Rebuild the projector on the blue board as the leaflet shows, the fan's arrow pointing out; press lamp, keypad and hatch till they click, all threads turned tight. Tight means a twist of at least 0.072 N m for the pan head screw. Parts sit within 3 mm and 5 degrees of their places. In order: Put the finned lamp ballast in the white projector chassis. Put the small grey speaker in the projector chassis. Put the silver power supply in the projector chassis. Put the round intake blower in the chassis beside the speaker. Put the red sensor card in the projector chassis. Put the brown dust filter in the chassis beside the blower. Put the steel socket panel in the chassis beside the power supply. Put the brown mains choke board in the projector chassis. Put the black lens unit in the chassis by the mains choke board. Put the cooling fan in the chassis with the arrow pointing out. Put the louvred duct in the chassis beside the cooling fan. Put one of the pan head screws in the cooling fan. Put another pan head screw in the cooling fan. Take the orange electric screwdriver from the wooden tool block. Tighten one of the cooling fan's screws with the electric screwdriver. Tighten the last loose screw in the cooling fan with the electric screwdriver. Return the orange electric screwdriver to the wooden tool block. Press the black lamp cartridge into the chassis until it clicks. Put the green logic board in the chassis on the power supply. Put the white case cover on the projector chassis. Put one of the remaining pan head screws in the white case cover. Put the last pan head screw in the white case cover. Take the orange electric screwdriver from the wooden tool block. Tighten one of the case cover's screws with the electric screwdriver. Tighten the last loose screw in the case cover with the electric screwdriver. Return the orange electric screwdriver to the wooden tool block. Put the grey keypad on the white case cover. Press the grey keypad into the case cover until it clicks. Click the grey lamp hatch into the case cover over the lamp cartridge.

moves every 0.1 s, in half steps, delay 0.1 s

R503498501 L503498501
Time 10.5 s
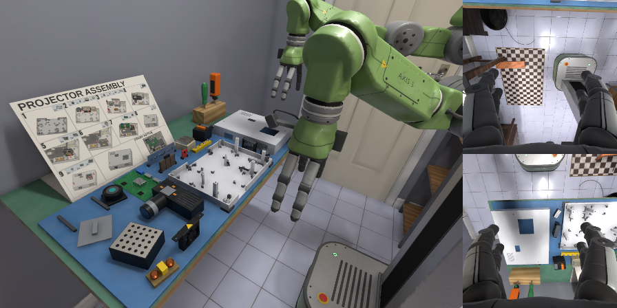C532 R553558456500600500446500416126t518426647i518574647m482574647r482426647e627510443 L537571337500600500554500584126t518574647i518426647m482426647r482574647e609530351

B502502500
B507509500
R502500499 B514518499
B521527499
B528535499
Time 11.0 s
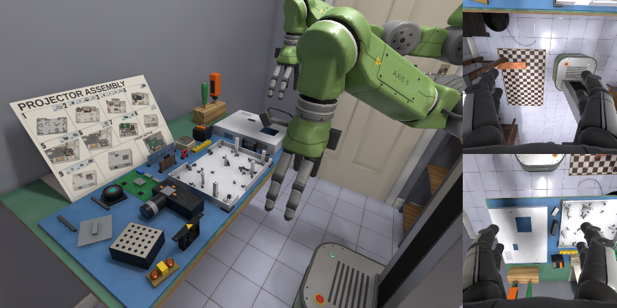C532 R546558455500600500446500416126t518426647i518574647m482574647r482426647e619510441 L530570335499600500554501584126t518574647i518426647m482426647r482574647e601530349

B533542499
B537547499
B540550499
B541552499
B541552499
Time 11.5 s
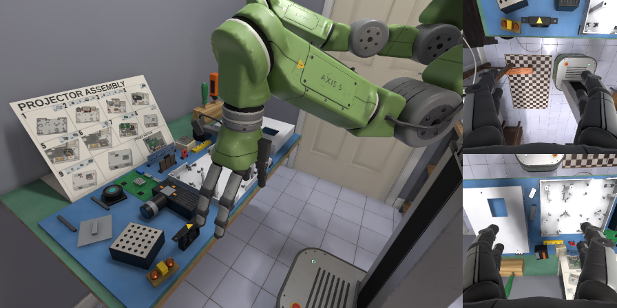C532 R514558444500600500446500416126t518426647i518574647m482574647r482426647e589510431 L498571324500600500554500584126t518574647i518426647m482426647r482574647e570530338

B540551499
B538547499
B534543499
B529537498
L509498495 B523530498
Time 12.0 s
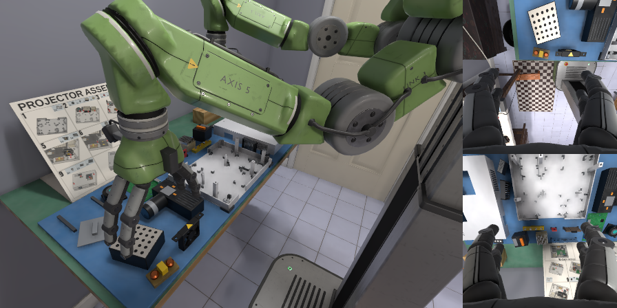C532 R485559437500600499445500416126t518426647i518574647m482574647r482426647e561510421 L468571317501600499555500584126t518574647i518426647m482426647r482574647e542530329

B516521500
B509512500
hold
hold
hold
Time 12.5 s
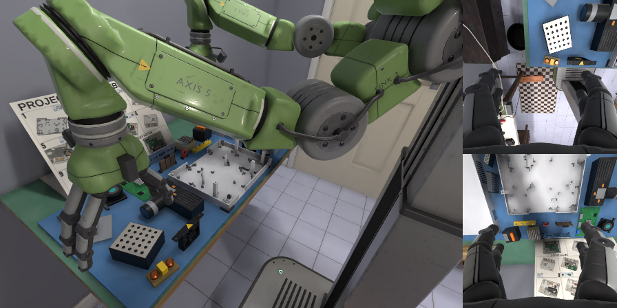C532 R479558432500600500445500416126t518426647i518574647m482574647r482426647e554510418 L462570312500600500555500584126t518574647i518426647m482426647r482574647e535530326

hold
hold
hold
hold
hold
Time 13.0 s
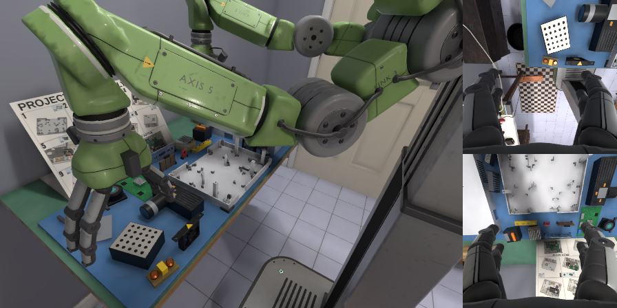C532 R478558432500600500445500416126t518426647i518574647m482574647r482426647e554510418 L461571313500600500555500584126t518574647i518426647m482426647r482574647e534530326

hold
hold
E494500
E475500
E452500
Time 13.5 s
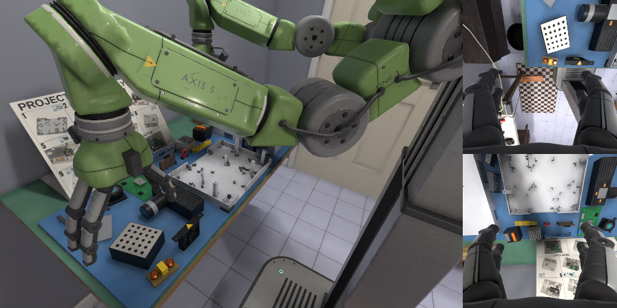C532 R479558433500600500445500416126t518426647i518574647m482574647r482426647e554510418 L462570313500600500555500584126t518574647i518426647m482426647r482574647e534530326

E441501
E452501
hold
hold
hold
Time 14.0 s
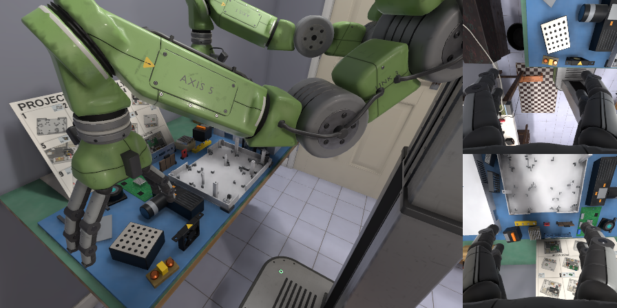C532 R479558433500600500445500416126t518426647i518574647m482574647r482426647e554510418 L462570313500600500555500584126t518574647i518426647m482426647r482574647e534530327

hold
hold
hold
R497506499t500501500i500499500m500499500r500501500 L494500509500504500500
R493514504t500507500i500494500m500494500r500506500 L483498525500512500500e485488503
R486526512502498499500t500512500i500488500m500488500r500512500 L468496550500522500500
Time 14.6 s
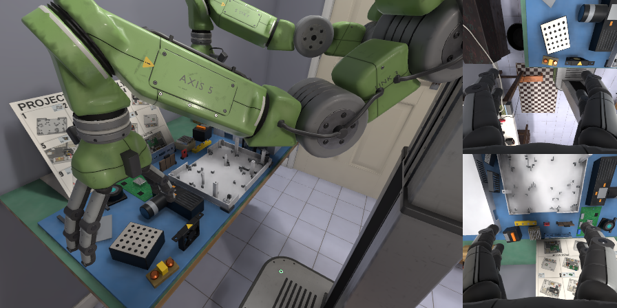C532 R478559433500600500445500416126t518429647i518571647m482571647r482429647e553510418 L460570316500600499558500581126t518574647i518426647m482426647r482574647e533529327

R479536519502496499500t500511500i500489500m500489500r500511500 L456494572503530501500
R472542526502496499500t500509499i500490499m500490499r500510499 L449490586503538501500
R467538529503496501500t500506500i500489500m500489500r500511500 L450488595500544500500
R463530534504494502500t500505500i500489500m500489500r500511500 L458486600500550500500
R462522537504494499500t500505500i500488500m500488500r500512500 L468484600503556501500
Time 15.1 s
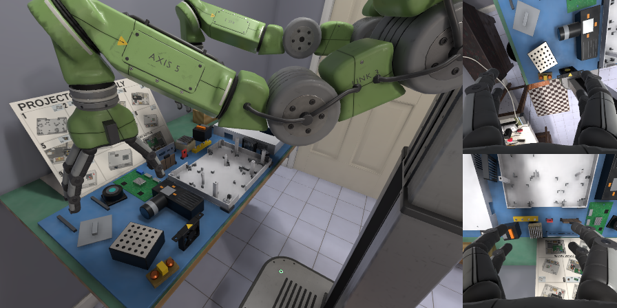C532 R471569440502600501448502415096t518443647i518555647m482555647r482445647e545512422 L448568337501600499581500559126t518574647i518426647m482426647r482574647e521526330

R460514538504494499500t500506500i500490500m500490500r500510500e466492518 L484480599504562502500e464478533
R459508539504494502500t500508500i500495500m500495500r500504500e446478531 L500480595503566501500e476480533
R459502539503494501500t500509500i500496500m500496500r500504500e467482522 L522480584503566501500e493480529
R464498536504494499500t500499500i500498500m500498500r500502500e448464530 L534482566503562501500e504484521
R474498526t500505500i500485498m500485498r500515498e457464526 L534488545502548499500e505492516
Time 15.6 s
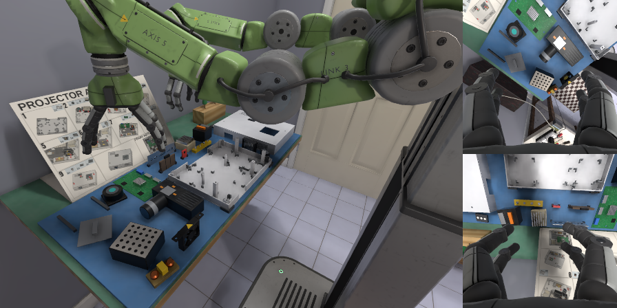C532 R459572452503600505454506412074t518453647i518543647m482543647r482457647e532506427 L448562364500600500600500499126t518574647i518426647m482426647r482574647e519521336

R484494513t500500499i500499500m500499500r500501500e472472519 L524492522502530499500e500496512
R495498503501498502500t500505500e484488513 L514498507e496498508
Re490492511 Le491498508
Ri500503500m500503500 L501502494500500500500
L501502494
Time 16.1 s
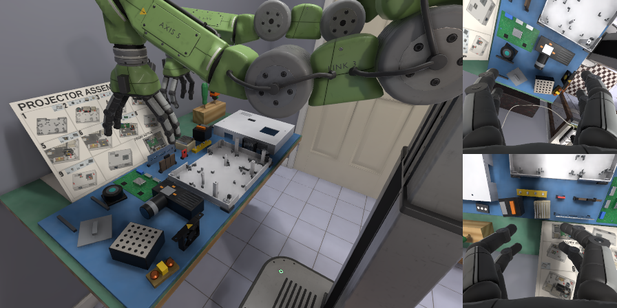C532 R456572455503600505455506411068t518457647i518541647m482541647r482458647e529503429 L452561368500600500599500485126t518574647i518426647m482426647r482574647e521521337

hold
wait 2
R506498494
R506498491 L502502492
hold
hold
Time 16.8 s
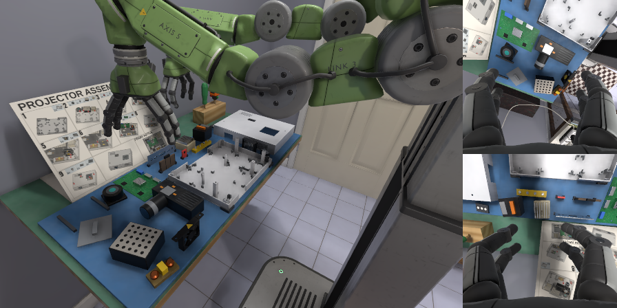C532 R456571454503600505455506411069t518457647i518542647m482542647r482458647e530503428 L452561367500600500599500485126t518574647i518426647m482426647r482574647e521521337

hold
R505502497 L502502496
R505512497e492504510 L502512496e490508507
R505524497e491518508 L502526496e490522507
R505538497e491530508 L502540496e490534507
R502544496e491534508 L501546497e490540507
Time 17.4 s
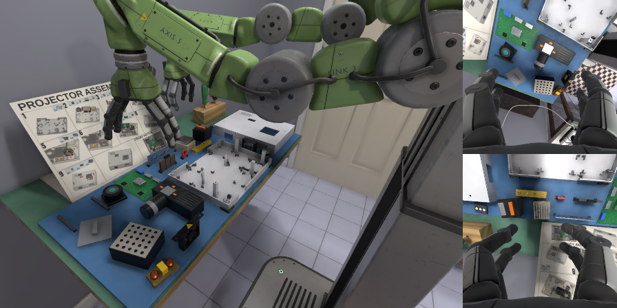C532 R456575454503600506455506411069t518457647i518542647m482542647r482458647e530508428 L452565367500600500599500485126t518574647i518426647m482426647r482574647e521525337

R502544496e491536508 L501546497e490542507
R502542496e491538508 L502544496e490542507
R505540497e491538508 L502542496e490542507
R505538497e491536508 L502540496e488540508
R505540497e491536508 L502542496e488540508
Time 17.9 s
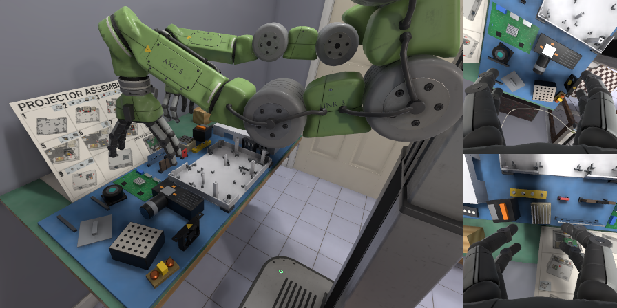C532 R456587454503600505455506411069t518457647i518542647m482542647r482458647e530519429 L452577367500600500599500485126t518574647i518426647m482426647r482574647e521536337

R502540496e491536508 L502542496e490540507
R502540496e491536508 L501542497e488540508
R502538496e491534508 L501540497e488540508
R505538497e493536507 L501540497e490540507
R505532497e493534507 L502534496e490536507
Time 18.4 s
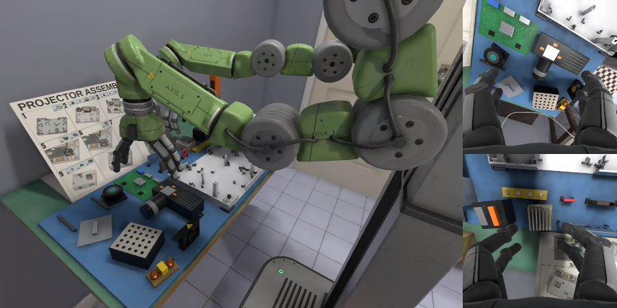C532 R456599454503600505455506411069t518457647i518542647m482542647r482458647e530530429 L452589367500600500599500485126t518574647i518426647m482426647r482574647e521548337

R505520497e493524507 L502522496e487528506
Le487514509
hold
hold
hold
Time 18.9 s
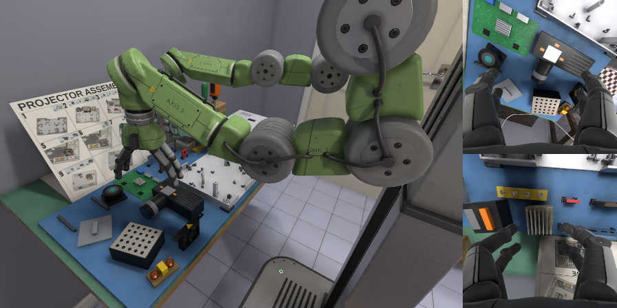C532 R456602454503600505455506411069t518457647i518542647m482542647r482458647e530534429 L452591367500600500599500485126t518574647i518426647m482426647r482574647e521551337

hold
R503508498
R504518499
R504532499500498500500
R504544499
R504544499
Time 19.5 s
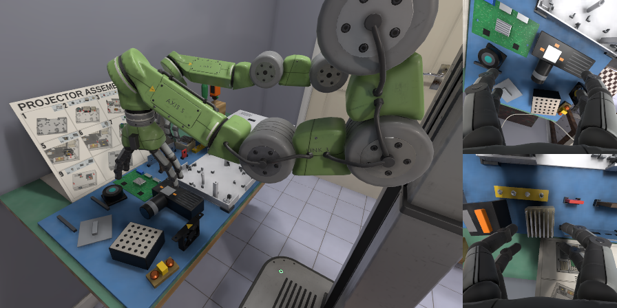C532 R456607455503600505455506411069t518457647i518542647m482542647r482458647e529536429 L452591367500600500599500485126t518574647i518426647m482426647r482574647e521551337

R505538497
R505524497
R504514495
hold
hold
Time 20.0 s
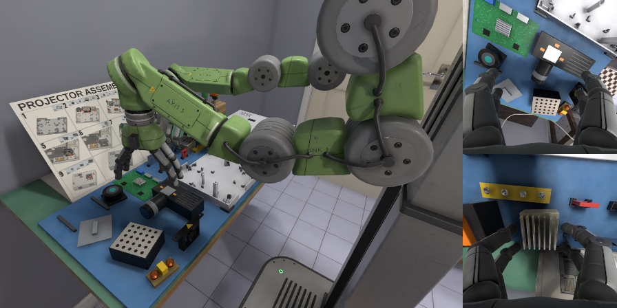C532 R456615455503600505455506411069t518457647i518542647m482542647r482458647e528538429 L452591367500600500599500485126t518574647i518426647m482426647r482574647e521551337

R505498497
hold
Rt500503500i500497500m500497500r500503500
Rt500508500i500492500m500492500r500508500
Rt500502500i500497500m500497500r500503500
Rt500509499i500487498m500487498r500513498
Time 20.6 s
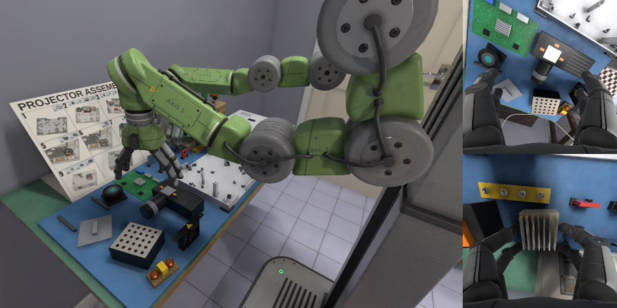C532 R456615455503600505455506411059t518462647i518537647m482537647r482463647e529538429 L452591367500600500599500485126t518574647i518426647m482426647r482574647e521551337

Rt500504500i500496500m500496500r500504500
Rt500505500i500496500m500496500r500501500
Rt500506499i500491499m500491499r500509499
Rt500514497i500479495m500479495r500522495
Rt500522494i500468490m500469490r500532490
Rt500521494i500470491m500471491r500530491
R505496497t500518495i500473492m500475492r500526492
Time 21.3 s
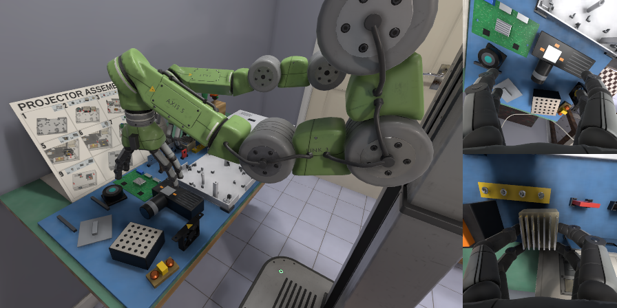C532 R456615455503600505455506411050t519465647i518531646m482528646r482480644e529538429 L452591367500600500599500485126t518574647i518426647m482426647r482574647e521551337

R505488497t499517496i500479494m500484495r500501500
R507476496t499514497i500485496m500490498r500487504
R511456495t499512498i500489497m500494499r500485504
R521440491t499512498i500492498m500496499
R546442486502504499500t499513498i500491498r500492502
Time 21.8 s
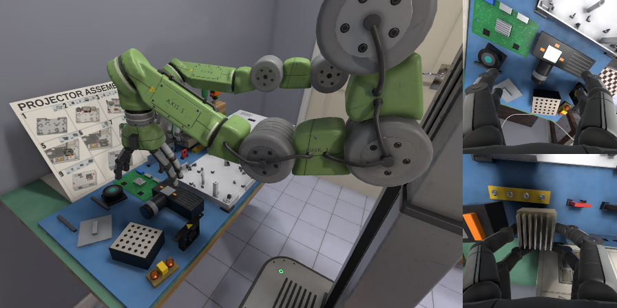C532 R458607454502600505455506411051t520462647i518529646m482527645r482477645e532538428 L452591367500600500599500485126t518574647i518426647m482426647r482574647e521551337

R573452481502506499500t499516497i500488497m500493498r501500500
R595464473499508498500t499520496i500485496m500489497r500505499
R607472473499508498500t499521496i501484496
R607478473501508497500t499518496r501503499
R599486473499508496500t498516497i501485497m501490498r501500500 L501502497
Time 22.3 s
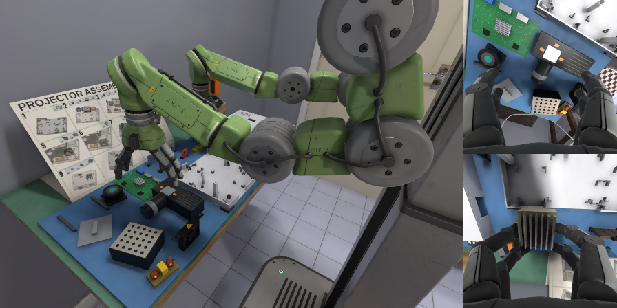C532 R482597449501600506449506414051t520463647i518530646m482527645r482478645e555545422 L452591367500600500599500485126t518574647i518426647m482426647r482574647e521551337

R577506478499508496500t498515497i501487497m501492498r501498500
R551528486t499514497i501488497m501493499r501497501
R523546492i501489497m501493498r501497501
R507554496i501489497m501494498r501497501
R501544497i501489498m501493499r501497501
